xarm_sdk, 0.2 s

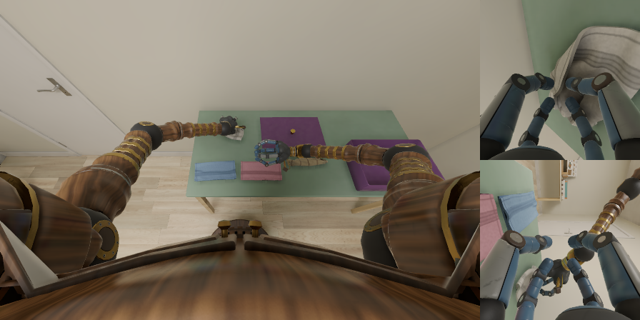R 567 -104 982, 0 100 -9, 71 6 70, 45, tips 0 -32 179, 32 0 179, 0 32 179, -32 0 179. L 881 74 864, 71 -6 -71, -55 -66 -50, 36, tips 0 28 179, 27 0 179, 0 -28 179, -27 0 179. Base. Head 0 62. Camera 103 -2 1785, 46 0 -89, 0 -100 0
right.set_servo_cartesian([567.1, -104.1, 982.1, 97.1, -44.8, 175.1])
right.set_gripper_position(194)
right.move_thumb(0.0, -32.0, 178.5)
right.move_index(32.4, 0.4, 179.2)
right.move_middle(0.3, 32.3, 178.8)
right.move_ring(-31.8, -0.3, 179.3)
left.set_servo_cartesian([881.2, 74.1, 864.5, -144.6, -30.0, -59.4])
left.set_gripper_position(155)
left.move_thumb(0.0, 27.6, 178.8)
left.move_index(27.4, 0.0, 178.9)
left.move_middle(-0.3, -27.6, 178.7)
left.move_ring(-27.4, 0.1, 178.9)
base.move(0.0, 0.0, 0.0)
head.move(0.0, 62.1)

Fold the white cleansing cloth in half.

right.set_servo_cartesian([567.1, -104.4, 982.0, 97.2, -44.8, 175.1])
right.set_gripper_position(195)
right.move_thumb(0.0, -32.1, 178.5)
right.move_index(32.6, 0.4, 179.1)
right.move_middle(0.3, 31.6, 178.8)
right.move_ring(-31.9, -0.3, 179.3)
left.set_servo_cartesian([884.3, 74.2, 870.3, -145.1, -29.7, -59.1])
left.set_gripper_position(134)
left.move_thumb(0.0, 25.6, 178.8)
left.move_index(25.4, 0.0, 178.9)
left.move_middle(-0.3, -25.6, 178.7)
left.move_ring(-25.4, 0.1, 178.9)
base.move(0.0, 0.1, 0.0)
head.move(0.1, 62.1)
